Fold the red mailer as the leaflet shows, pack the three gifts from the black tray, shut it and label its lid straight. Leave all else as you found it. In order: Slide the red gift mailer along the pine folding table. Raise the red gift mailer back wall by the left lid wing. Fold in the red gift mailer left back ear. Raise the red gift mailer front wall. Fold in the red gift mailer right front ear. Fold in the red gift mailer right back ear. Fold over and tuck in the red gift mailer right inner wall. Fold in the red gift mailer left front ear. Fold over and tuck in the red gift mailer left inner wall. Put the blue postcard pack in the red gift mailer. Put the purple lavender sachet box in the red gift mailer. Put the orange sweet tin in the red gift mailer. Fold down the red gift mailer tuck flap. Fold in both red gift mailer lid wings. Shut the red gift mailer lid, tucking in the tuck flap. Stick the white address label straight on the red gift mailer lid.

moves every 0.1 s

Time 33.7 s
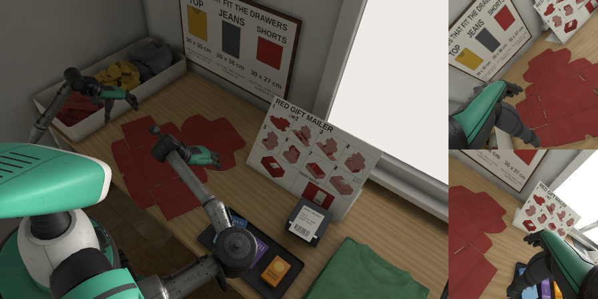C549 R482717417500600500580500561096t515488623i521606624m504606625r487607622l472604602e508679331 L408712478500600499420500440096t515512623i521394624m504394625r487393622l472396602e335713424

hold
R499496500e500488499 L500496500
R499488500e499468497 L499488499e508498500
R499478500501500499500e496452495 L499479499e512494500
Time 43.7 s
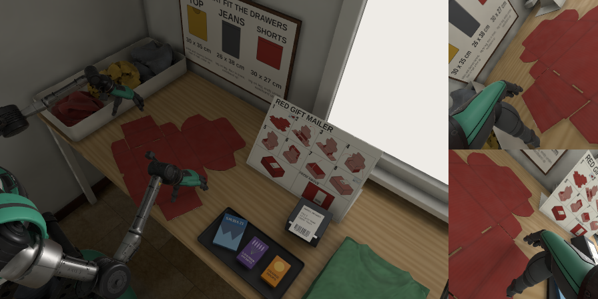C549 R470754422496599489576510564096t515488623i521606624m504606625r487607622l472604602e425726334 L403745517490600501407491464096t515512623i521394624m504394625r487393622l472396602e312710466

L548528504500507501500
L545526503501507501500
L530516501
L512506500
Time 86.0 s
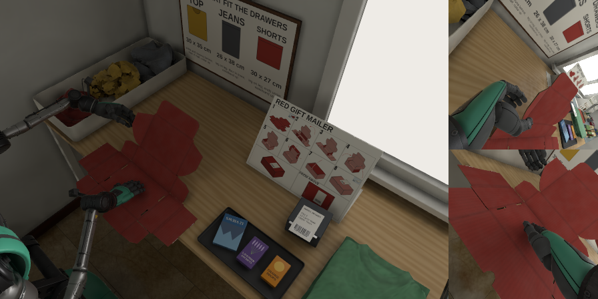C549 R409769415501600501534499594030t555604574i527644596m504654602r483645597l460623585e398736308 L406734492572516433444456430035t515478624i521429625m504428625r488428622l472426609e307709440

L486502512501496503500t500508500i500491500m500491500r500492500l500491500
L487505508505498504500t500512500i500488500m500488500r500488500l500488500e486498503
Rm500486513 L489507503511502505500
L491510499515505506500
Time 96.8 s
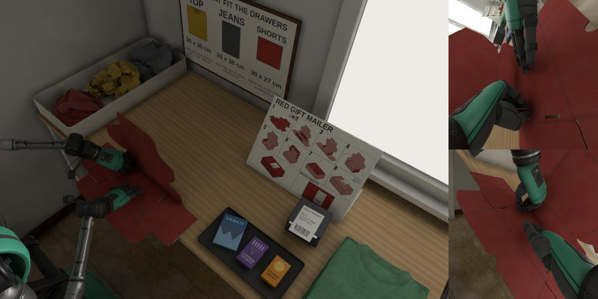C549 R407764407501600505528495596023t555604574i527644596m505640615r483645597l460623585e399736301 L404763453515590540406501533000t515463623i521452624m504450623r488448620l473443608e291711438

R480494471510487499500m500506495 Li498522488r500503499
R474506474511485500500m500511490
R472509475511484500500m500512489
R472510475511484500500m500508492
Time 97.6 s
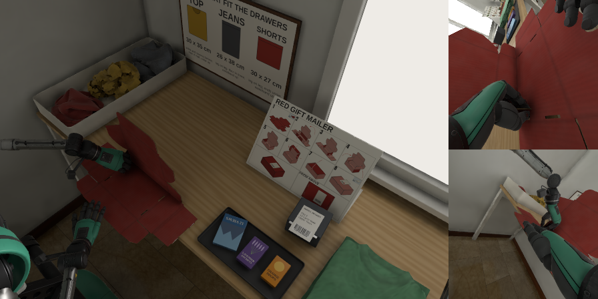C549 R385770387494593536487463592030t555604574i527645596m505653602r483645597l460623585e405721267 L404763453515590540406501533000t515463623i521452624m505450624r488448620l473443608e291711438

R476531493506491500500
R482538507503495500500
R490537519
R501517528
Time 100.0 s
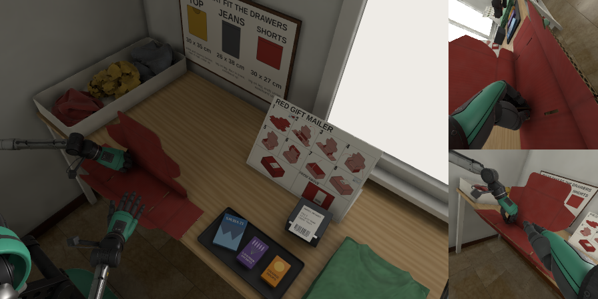C549 R418749385479590538526467591030t555604574i527645596m505653602r482645597l460620588e418708261 L404763453515590540406501533000t515462623i520451625m502450624r488449620l473443608e292711438

R518494486496513512500
R517495487496513512500
R517495488496513512500
R521496490496512513500
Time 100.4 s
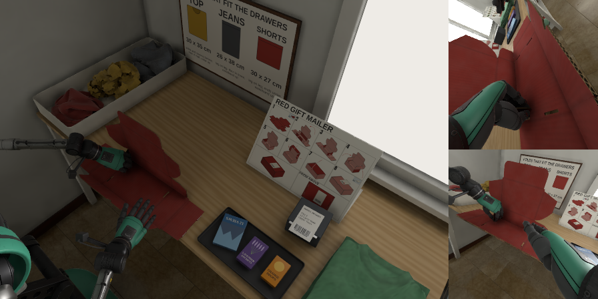C549 R424746380470588538547479586030t555604574i527645596m505653602r482645597l461621588e415706257 L404763453515590540406501533000t515462623i520451625m502450624r488449620l473443608e292711438

R526499493497512513500
R533504497498511514500
R538507501499510515500
R542509504500509516500
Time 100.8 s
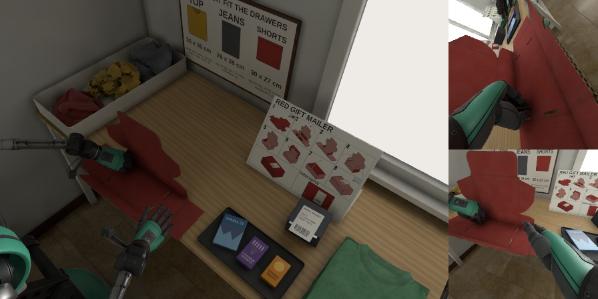C549 R437748380458581541562493578030t555604574i527645596m505653602r482645597l461621588e419704259 L404763453515590540406501533000t515462623i520451625m502450624r488449620l473443608e292711438

R540508504500508515500
R526505503500505509500
hold
hold
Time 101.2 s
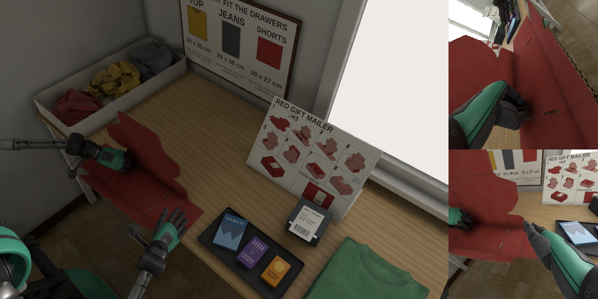C549 R446749381452576543567500574030t555604574i527645596m505653602r482645597l461621588e424705263 L404763453515590540406501533000t515462623i520451625m502450624r488449620l473443608e292711438

hold
Rl500499501e495505501
Rl499502497e485518504 Lt505463479i498523487r500501500
R500501500499501500500e475529509
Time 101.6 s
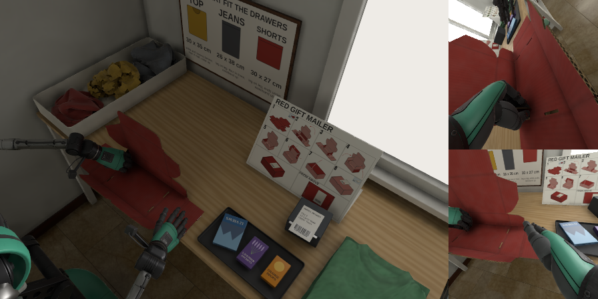C549 R446749381452576543567500574030t555604574i527645596m505653602r482645597l461620589e421707263 L404763453515590540406501533000t515462623i521451625m502450624r488449620l473443608e292711438

Re470534513
Re469533517
Re469532521 Lr500503499
R500501500e470530524
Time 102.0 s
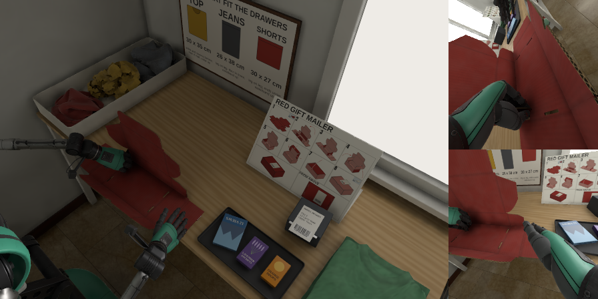C549 R446749381453577543568500574030t555604574i527645596m505653602r482645597l460621588e408721270 L404763453515590540406501533000t515462623i521451625m502450624r487449620l473443608e292711438

Re470527527
R499501501e471524530
Re472521533
R499501501e473519535
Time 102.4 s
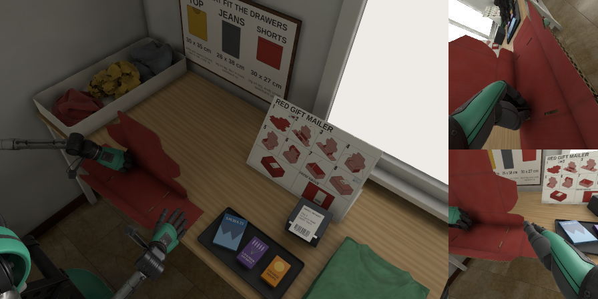C549 R446749381453577544568500574030t555604574i527645596m505653602r482645597l460621588e396731281 L404763453515590540406501533000t515462623i521451625m502450624r487449621l473443608e292711438

R499500501500500501500e475516537
Re476513539
R499500501e481509535
R499501501499499500500e489504521
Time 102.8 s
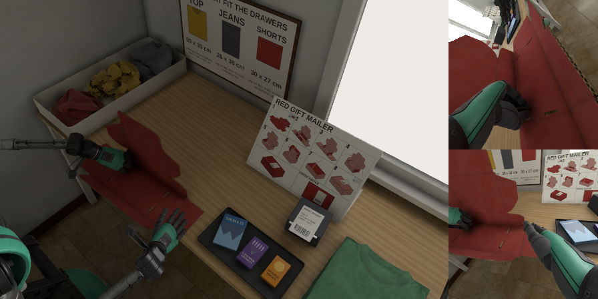C549 R446749381452576544568500574030t555604574i527645596m505653602r482645597l460621588e386737296 L404763453515590540406501533000t515462623i521451625m502450624r487449621l473443608e292711438

hold
hold
hold
Rl500499501
Rt502499501i500498502l500503497 Lt504463479m503509496r501503499
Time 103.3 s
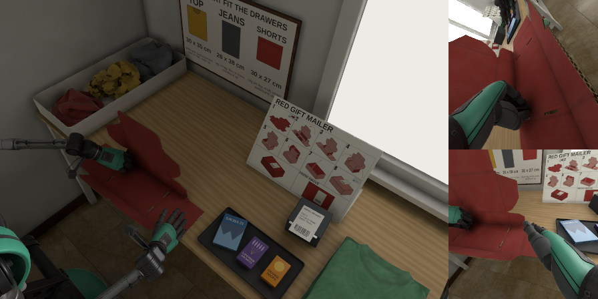C549 R446749381452577543567500574030t555604574i527645596m505653602r482645597l460620589e385737298 L404763453515590540406501533000t515462623i521451625m502450624r487449621l473443608e292711438

Rt517484510i498491509m500494505r501498502
Rt522456528i496479519m499484514r502490510l501501499
Rt503427543i495472520m499471519r503483515l505493508
Rt461412541i497478514m500462517r504470519l508488512 Li498524487m499508496
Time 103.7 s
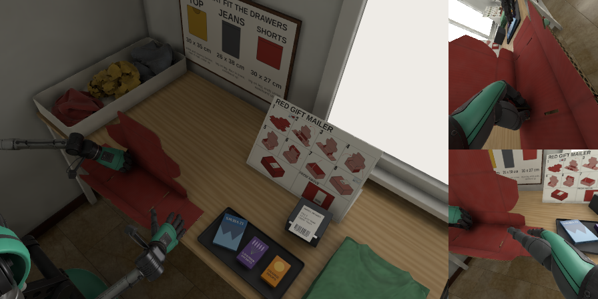C549 R446749381452577543567500574052t577563602i523623616m504636616r484635607l463619590e385737298 L404763453515590540406501533000t515462623i521451625m506450625r488449621l473443608e292711438

Rt444431523i498483508m500471509r503478512l509487511
Rt454458505m500484503r502482508l506492506
Rt477479497r501491503l503495504
hold
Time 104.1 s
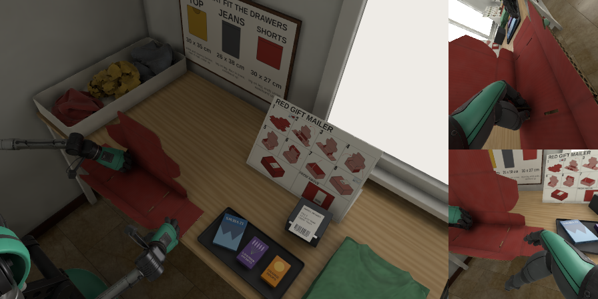C549 R446749381452577543567500574096t519492624i521606624m504607625r487609621l471606601e385737298 L404763453515590540406501533000t515462623i520451625m506450625r488449621l473443608e292711438

Rt496500500i500496502m500498500r500497501
R499503510500499500500t498501500i500495502m500499500r500495500l501496502e507500497
R497508524500496500500t499510502i500491502m500497500e518499493
R496512533500494500500t499502500i500498500m500497500r500498500l500499501e528497493
